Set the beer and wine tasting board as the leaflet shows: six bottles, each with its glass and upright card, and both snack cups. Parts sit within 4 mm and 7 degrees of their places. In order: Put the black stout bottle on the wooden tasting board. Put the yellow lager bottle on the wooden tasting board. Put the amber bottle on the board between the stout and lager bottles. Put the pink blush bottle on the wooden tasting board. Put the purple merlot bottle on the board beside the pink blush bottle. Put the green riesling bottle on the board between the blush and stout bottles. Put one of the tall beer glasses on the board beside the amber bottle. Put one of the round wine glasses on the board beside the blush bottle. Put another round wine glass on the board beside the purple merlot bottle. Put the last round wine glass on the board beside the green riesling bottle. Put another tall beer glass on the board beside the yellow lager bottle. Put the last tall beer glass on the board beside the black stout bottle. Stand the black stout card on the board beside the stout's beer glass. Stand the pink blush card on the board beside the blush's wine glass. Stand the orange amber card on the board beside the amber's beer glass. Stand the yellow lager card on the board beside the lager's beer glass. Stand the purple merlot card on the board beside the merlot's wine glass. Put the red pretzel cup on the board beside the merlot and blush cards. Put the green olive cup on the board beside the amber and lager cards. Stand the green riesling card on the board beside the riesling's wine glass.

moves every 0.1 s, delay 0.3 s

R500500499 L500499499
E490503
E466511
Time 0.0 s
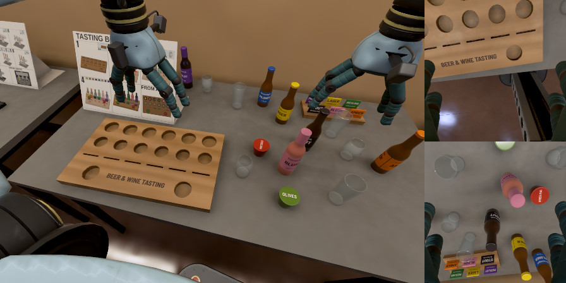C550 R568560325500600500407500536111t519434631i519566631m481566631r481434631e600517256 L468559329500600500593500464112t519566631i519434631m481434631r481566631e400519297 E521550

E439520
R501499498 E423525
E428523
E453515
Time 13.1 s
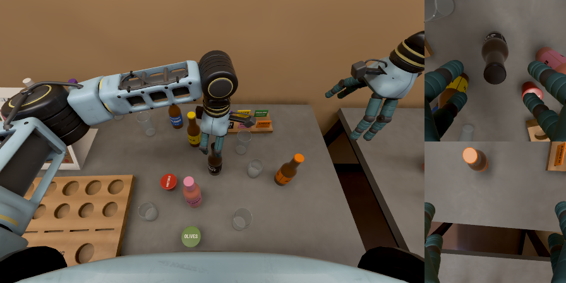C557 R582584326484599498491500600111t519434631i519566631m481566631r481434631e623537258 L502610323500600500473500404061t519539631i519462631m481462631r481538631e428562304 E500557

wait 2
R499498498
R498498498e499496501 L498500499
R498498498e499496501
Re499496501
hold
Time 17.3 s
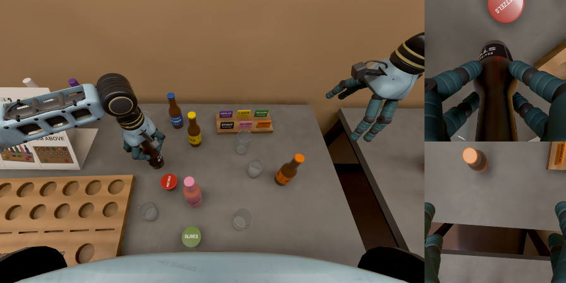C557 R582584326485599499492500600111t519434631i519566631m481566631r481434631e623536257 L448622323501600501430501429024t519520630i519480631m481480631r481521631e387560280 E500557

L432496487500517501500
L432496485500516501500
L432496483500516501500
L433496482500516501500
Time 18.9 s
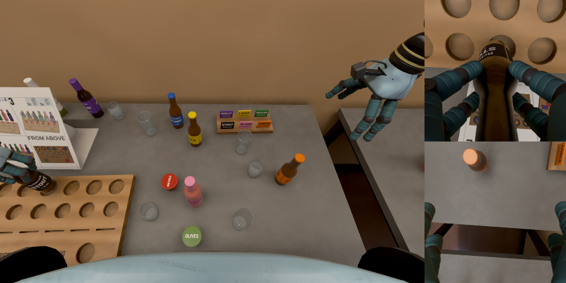C557 R582584326485599499492500600111t519434631i519566631m481566631r481434631e624536258 L363623303501600501400501493024t519520630i519480631m481480631r481521631e373546230 E500557

hold
hold
hold
hold
L503498500
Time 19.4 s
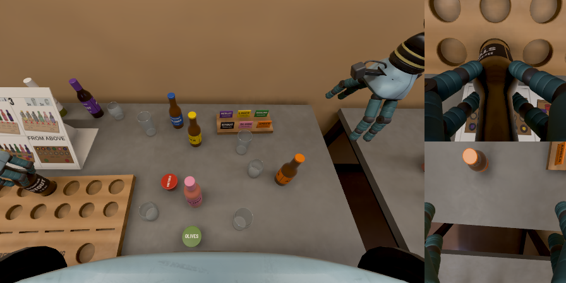C557 R582584326485599499492500600111t519434631i519566631m481566631r481434631e623536258 L360626302501600500400501497024t519520630i519480631m481480631r481521631e372546230 E500557

hold
hold
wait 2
L501498498
L501499498
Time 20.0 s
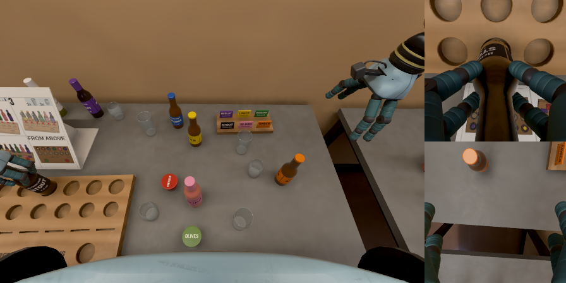C557 R582584326485599499492500600111t519434631i519566631m481566631r481434631e624536258 L361626303500600501400500497024t519520630i519480631m481480631r481521631e372546231 E500557

L501504498
L501509498
L501511499
L500509499
L500505499i501521491m501522491r501478491
Li501521491m501522491r501478491
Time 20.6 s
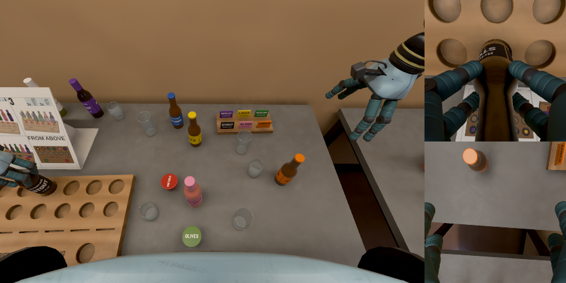C557 R582584326485599499492500600111t519434631i519566631m481566631r481434631e624536258 L361629302500600501400500497024t519520630i519480631m481480631r481521631e372546231 E500557

L501499498i501521491m501522491r501478491
Li501521491m501522491r501478491
Li501521491m501522491r501478491
Li501521491m501522491r501478491
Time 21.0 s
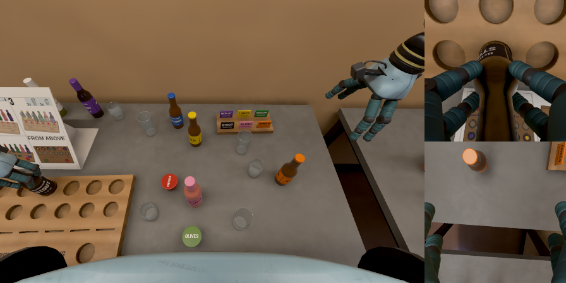C557 R582584326485599499492500600111t519434631i519566631m481566631r481434631e624536258 L361631302500600500400500497024t519520630i519480631m481480631r481521631e372546232 E500557

L501499499t499493498i501511496m501511496r501489496
L501498499t500501500i500500501m500500501r500501500
Lt500502500i500498500m500498500r500502500
L501497499t500504500i500496500m500496500r500504500
L500490499t500510500i500489499m500489499r500510500
L500478499t500519500i500480499m500481499r500519500
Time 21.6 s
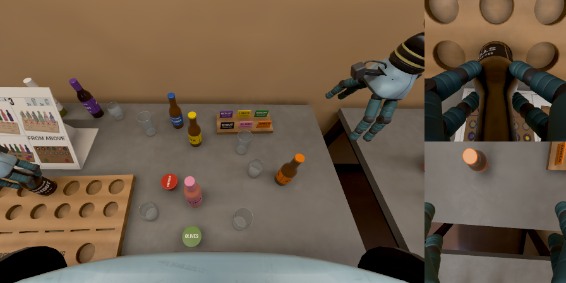C557 R582584326485599499492500600111t519434631i519566631m481566631r481434631e623536258 L361631302500600501400500497027t519521630i519479631m481478631r481522631e372546232 E500557

L502463499t500514501i500485500m500485500r500514500
L505448501i500491500m500491500r500508500
L512441504m500498500
L523440509499501500500
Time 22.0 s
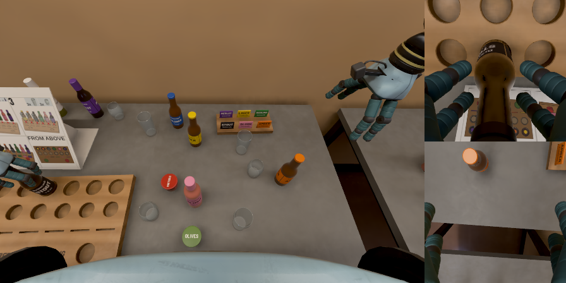C557 R582584326485599499492500600111t519434631i519566631m481566631r481434631e623536258 L361627302500600501400500497053t519535631i519466631m481466631r481534631e372546231 E500557

L537448514
L549460519
L558474523
L563486525500501499500
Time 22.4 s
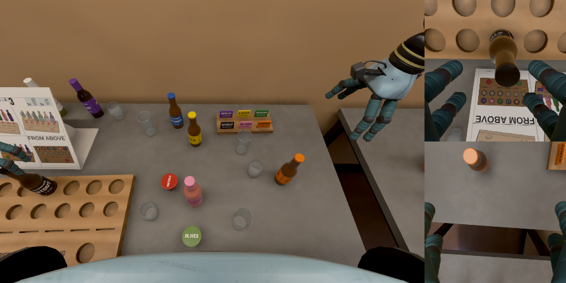C557 R582584326485599499492500600111t519434631i519566631m481566631r481434631e623536258 L365608305500600501400500497062t519539631i519461631m481461631r481539631e373544228 E500557

L565495526
L565501526500501499500
L566504526
L566506526500501499500
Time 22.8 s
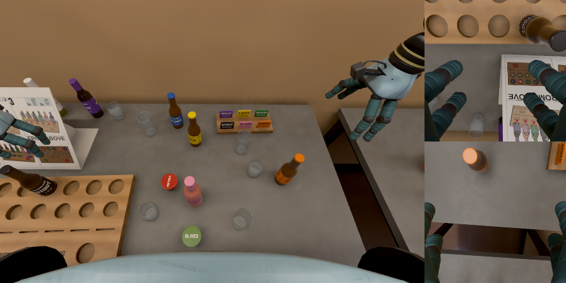C557 R582584326485599499492500600111t519434631i519566631m481566631r481434631e623536258 L384599312500600500400500498062t519539631i519461631m481461631r481539631e372545235 E500557

L565506526e511511553
L565506525e516509554
L565505525501501500500e520508554
L565505525e526507556
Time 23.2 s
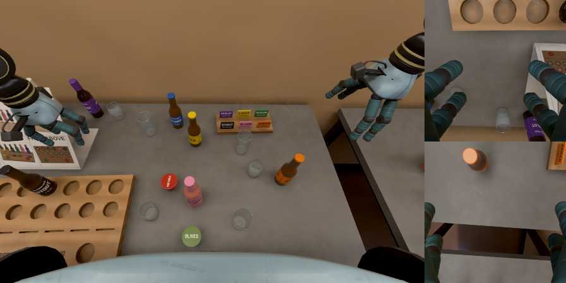C557 R582584326485599499492500600111t519434631i519566631m481566631r481434631e623536258 L406601322500600500400500498062t519539631i519461631m481461631r481539631e373549250 E500557

L565505526e531509555
L565505526500501499500e536510553
L565506526e541509551
L565506526e544507547
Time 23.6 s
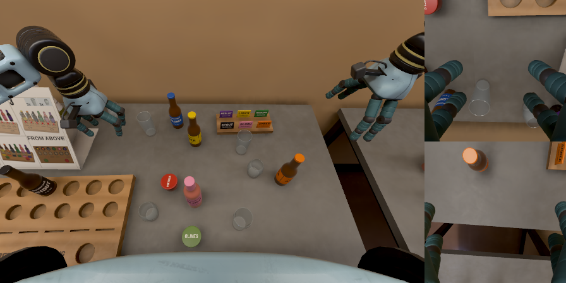C557 R582584326485599499492500600111t519434631i519566631m481566631r481434631e623536258 L426602329500600500400500499062t519539631i519461631m481461631r481539631e379552269 E500557

L565506526501501499500e547505543
L565506526
L565506525
L564507525501501500500
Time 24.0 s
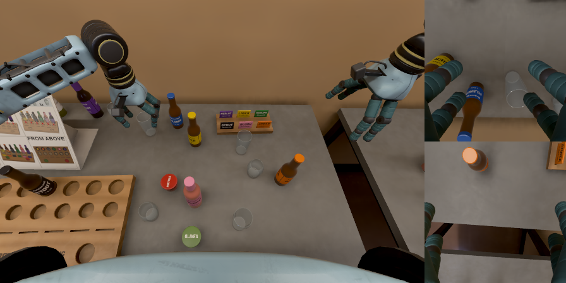C557 R582584326485599499492500600111t519434631i519566631m481566631r481434631e623536257 L447604339500600499400500500062t519539631i519461631m481461631r481539631e392555287 E500557

L557509523
L546511518
L530510512
L515507506
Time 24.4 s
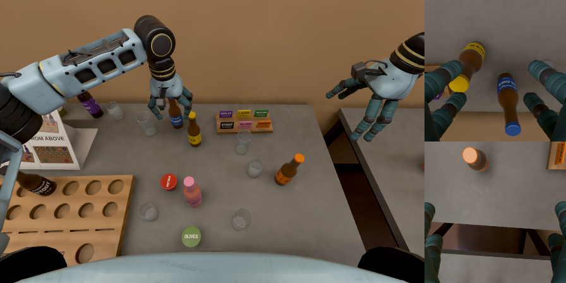C557 R582584326485599499492500600111t519434631i519566631m481566631r481434631e623536257 L472607349499600499400500501062t519539631i519461631m481461631r481539631e410556299 E500557

hold
hold
hold
hold
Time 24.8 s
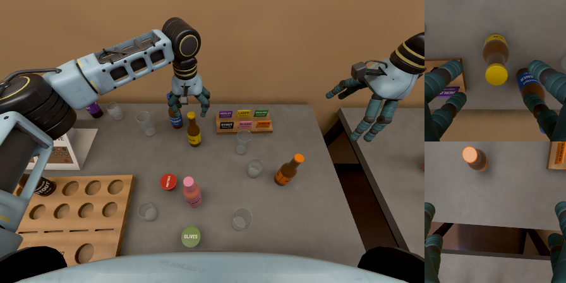C557 R582584326485599499492500600111t519434631i519566631m481566631r481434631e623536257 L482610353499600499400499501062t519539631i519461631m481461631r481539631e423558304 E500557

hold
hold
L498499499
L496499499
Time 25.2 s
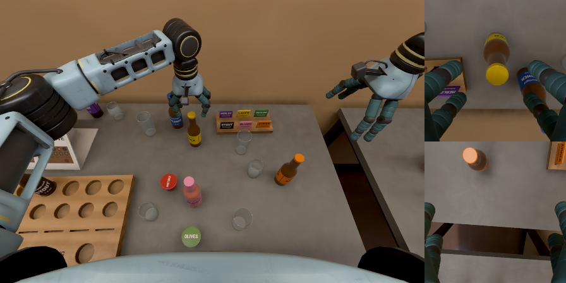C557 R582584326485599499492500600111t519434631i519566631m481566631r481434631e623536257 L483610353500600500400500501062t519539631i519461631m481461631r481539631e424558304 E500557

hold
hold
L499500498
hold
hold
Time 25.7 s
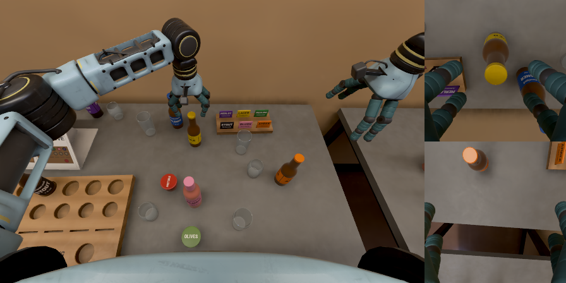C557 R582584326485599499492500600111t519434631i519566631m481566631r481434631e623536257 L482610353500600500400500501062t519539631i519461631m481461631r481539631e423558304 E500557

L499510499t499497499i500504500m500504500r500496500
L498521499t499495499i500505500m500505500r500495500
L499532499t500495500i500505500m500505500r500495500
L499539499t500495500i500505500m500505500r500495500e504515498
L499542499501500499500t500495500i500505500m500505500r500495500e504515498
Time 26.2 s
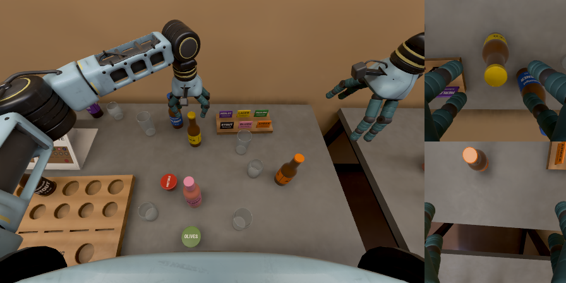C557 R582584326485599499492500600111t519434631i519566631m481566631r481434631e623536257 L482612353500600500400500501059t519538631i519462631m481462631r481537631e423558304 E500557

L499543499t500495500i500505500m500505500r500495500
L499537499t500495500i500505500m500505500r500495500
L499530499t500495500i500505500m500505500r500495500
L499518499t500495500i500505500m500505500r500495500
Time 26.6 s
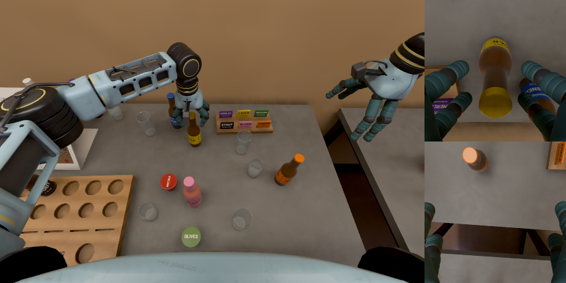C557 R582584326485599499492500600111t519434631i519566631m481566631r481434631e623536257 L482625353500600500400500501048t518532631i519468631m481468631r481532631e424563303 E500557

L499509499t500495500i500505500m500505500r500495500
Lt500495500i500505500m500505500r500495500
Lt500496500i500505500m500505500r500495500
Lt500501500i500505500m500505500r500495500
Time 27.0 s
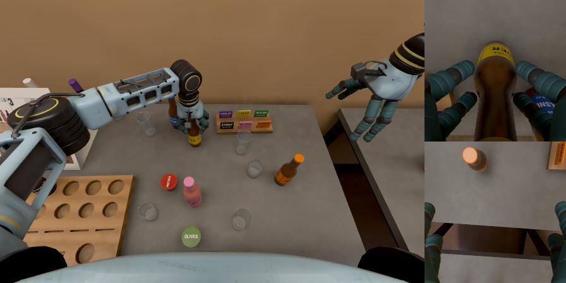C557 R582584326485599499492500600111t519434631i519566631m481566631r481434631e623536257 L482634353500600500400500501038t518527631i519472631m481473631r481527631e425568302 E500557

Li500505500m500499500r500500499
Lt500495499i500507498m500508498r500492498
Lt500488497i500515495m500516495r500483495
L497493498i500516494m500517494r500482494
L494480498
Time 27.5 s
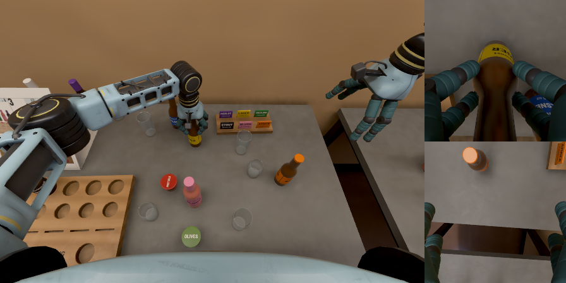C557 R582584326485599499492500600111t519434631i519566631m481566631r481434631e623536257 L482635353500600500400500501030t518524631i519478631m481476631r481524631e425568302 E500557

L484467496t500489497i500517494m500518494r500483494
L469458494t500488496i500519493m500520493r500480493
L454458491t500486495i500522491m500522491r500478491
L442464489e453484484
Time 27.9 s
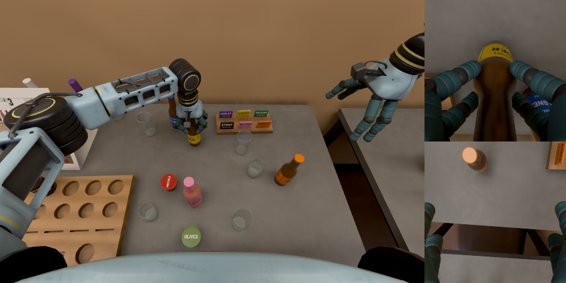C557 R582585326485599499492500600111t519434631i519566631m481566631r481434631e623536257 L481632353500600500400500501026t519521631i519479631m481478631r481522631e424568302 E500557

L435473488r500478491e450484478
L432481488
L430485487499499500500
L430488487
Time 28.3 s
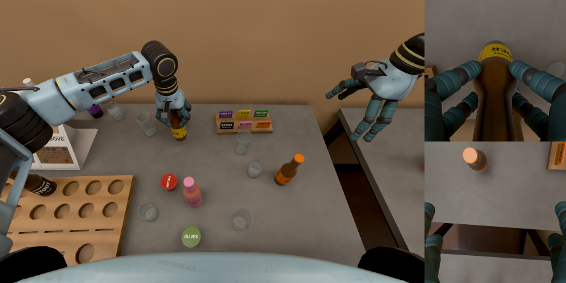C557 R582584326485599499492500600111t519434631i519566631m481566631r481434631e623536257 L466619351501600501400501501025t519521630i519479631m481479631r481521631e411562299 E500557

L430490485
L430491484
L429490483500499501500
L430490483
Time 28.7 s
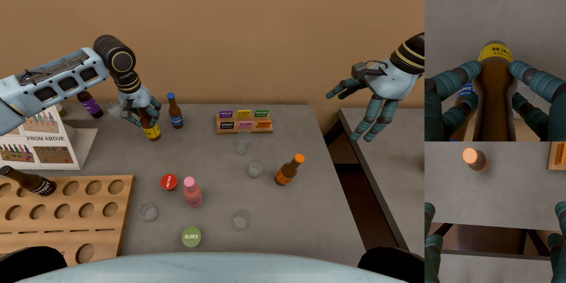C557 R582584326485599499492500600111t519434631i519566631m481566631r481434631e623536257 L443615347501600501400501501025t519521630i519479631m481479631r481521631e395559289 E500557

L431491481
L432491480
L432490479
L433490478
